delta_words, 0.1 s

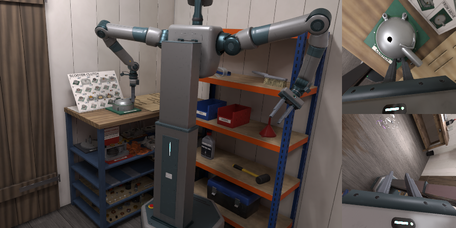R 571 426 1463, -61 71 -36, -78 -60 16, 42. L -270 528 2162, -1 100 0, -9 0 100, 18. Base. Camera 1470, 1 28 96, 100 -4 0

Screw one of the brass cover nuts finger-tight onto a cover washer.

R open 1 L up 9 open 10 B500500500
